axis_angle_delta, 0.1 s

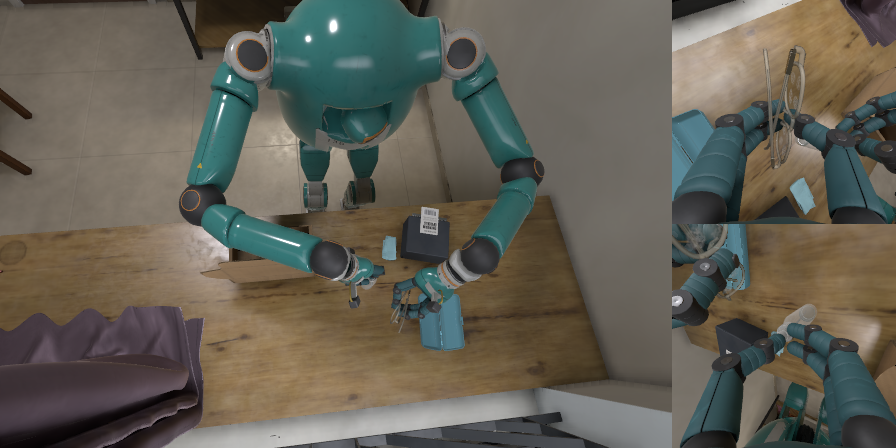R 507 3 514, 1 45 -89, 1 -89 -45, 1, tips 0 -7 143, 12 11 147, -12 11 147. L 588 64 522, 29 -58 -76, -66 -70 28, 0, tips 0 8 145, 12 -6 146, -12 -8 146. Base. Camera 652 -135 1354, -32 8 -94, 10 99 5

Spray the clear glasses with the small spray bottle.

right position: 0.0 -0.4 -1.0; rotation: -0.96 0.26 -0.10 2.3; gripper: 0.0; thumb: 0.0 0.6 0.0; index: 0.0 0.1 0.0; middle: 0.0 0.1 0.0
left position: 0.2 0.0 0.0; thumb: 0.0 -0.7 -0.3; index: 0.0 0.4 -0.2; middle: 0.0 0.6 -0.2
base: 0.0 0.0 0.0
